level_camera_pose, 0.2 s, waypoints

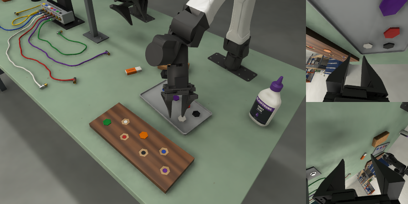R -57 445 911, 20 76 -62, 81 -48 -33, 75. L 76 501 434, 6 80 -60, 100 -1 8, 34. Camera 545, 1 72 69, 100 -2 0
R486611478520576438581452467075 L519625359506580440600499508034

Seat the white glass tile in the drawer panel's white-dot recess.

L522626360511579440598500518034
